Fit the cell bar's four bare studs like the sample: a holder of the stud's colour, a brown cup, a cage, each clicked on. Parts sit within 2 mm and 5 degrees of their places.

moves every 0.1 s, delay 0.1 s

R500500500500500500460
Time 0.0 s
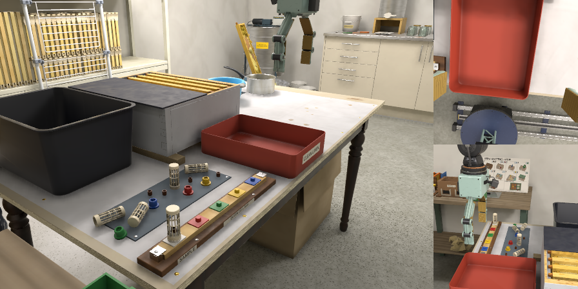C522 R560547534500600500561500579176e623380478

R494505495500500500460
R485513487500500500460
R475521479
R468526474
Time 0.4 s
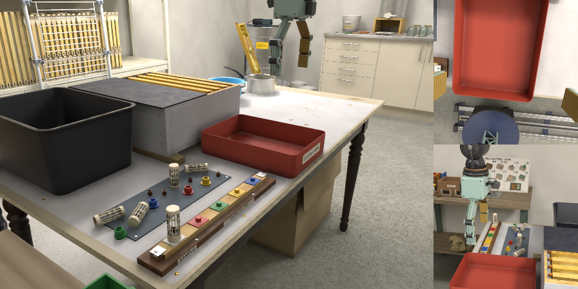C522 R554552529501600500561500579172e617382478

R464529471500500501460
R464530471500500501460
R465530471500500501460
R464530470500500502460
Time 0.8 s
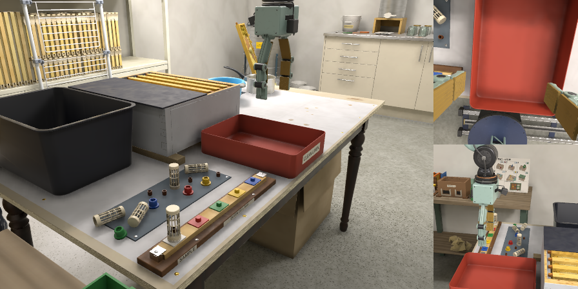C522 R539564517502600501561498579116e603390475

R464530470499500502460
R465529470499499502460
R464530471499499502460
R465529470500500502460
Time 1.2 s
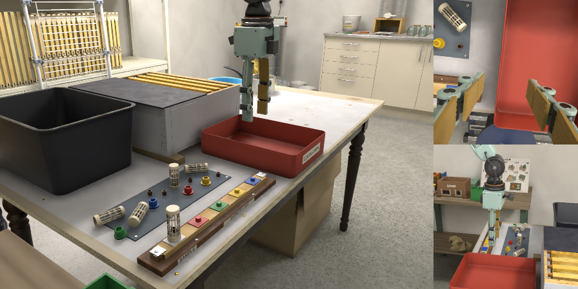C522 R524577505502600500561499579058e588399472

R464530471500500502473
R464530471
R464530471
R464529470
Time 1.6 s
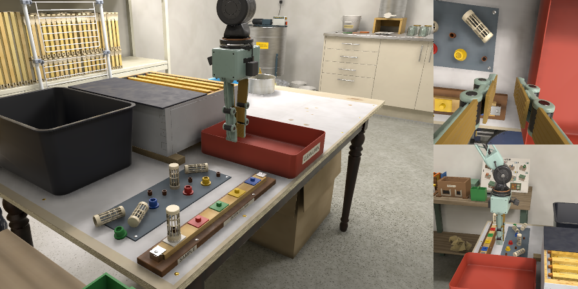C522 R510589492502600501561498579031e574410466

R464529471499500502500
R465530471
R470526475
R478518482
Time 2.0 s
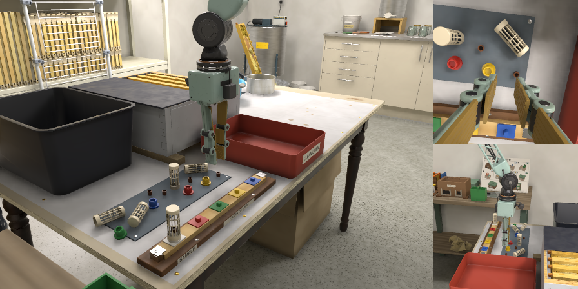C522 R495602480502600500561498579031e562423459

R487509491
hold
hold
hold
